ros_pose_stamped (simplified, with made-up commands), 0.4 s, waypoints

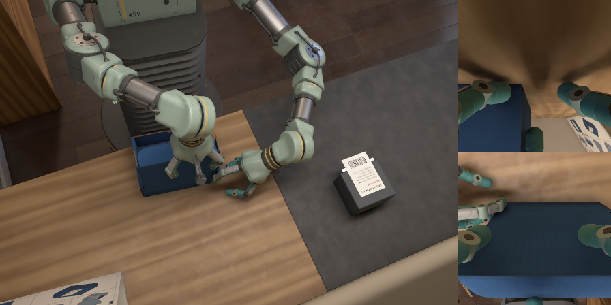R 587 10 1045, -5 0 -100, -52 -85 3, 90, tips 0 -52 146, 45 26 146, -48 27 146. L 604 95 869, -2 -74 -67, 88 31 -37, 49, tips 0 32 147, 28 -16 146, -28 -16 146. Base. Camera 980 -70 2024, -36 16 -92, 26 96 6
right_pose: {position: {x: 0.5873, y: 0.0103, z: 1.0450}, orientation: {x: 0.962, y: -0.271, z: -0.023, w: 0.007}}
right_gripper: {position: 0.0898}
right_thumb: {thumb_x: 0.0000, thumb_y: -0.0519, thumb_z: 0.1463}
right_index: {index_x: 0.0451, index_y: 0.0257, index_z: 0.1464}
right_middle: {middle_x: -0.0476, middle_y: 0.0273, middle_z: 0.1464}
left_pose: {position: {x: 0.6042, y: 0.0948, z: 0.8687}, orientation: {x: 0.470, y: 0.783, z: -0.355, w: 0.199}}
left_gripper: {position: 0.0488}
left_thumb: {thumb_x: 0.0000, thumb_y: 0.0322, thumb_z: 0.1469}
left_index: {index_x: 0.0284, index_y: -0.0165, index_z: 0.1465}
left_middle: {middle_x: -0.0279, middle_y: -0.0161, middle_z: 0.1462}
base: {forward: 0.0000, left: 0.0000, turn_left: 0.000}

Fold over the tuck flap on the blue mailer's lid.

right_pose: {position: {x: 0.5869, y: 0.0110, z: 1.0431}, orientation: {x: 0.962, y: -0.271, z: -0.024, w: 0.008}}
right_gripper: {position: 0.0877}
right_thumb: {thumb_x: 0.0000, thumb_y: -0.0521, thumb_z: 0.1463}
right_index: {index_x: 0.0447, index_y: 0.0265, index_z: 0.1464}
right_middle: {middle_x: -0.0442, middle_y: 0.0250, middle_z: 0.1464}
left_pose: {position: {x: 0.6044, y: 0.0952, z: 0.8686}, orientation: {x: 0.470, y: 0.783, z: -0.355, w: 0.199}}
left_gripper: {position: 0.0486}
left_thumb: {thumb_x: 0.0000, thumb_y: 0.0325, thumb_z: 0.1470}
left_index: {index_x: 0.0284, index_y: -0.0167, index_z: 0.1464}
left_middle: {middle_x: -0.0281, middle_y: -0.0161, middle_z: 0.1462}
base: {forward: 0.0001, left: 0.0000, turn_left: 0.000}
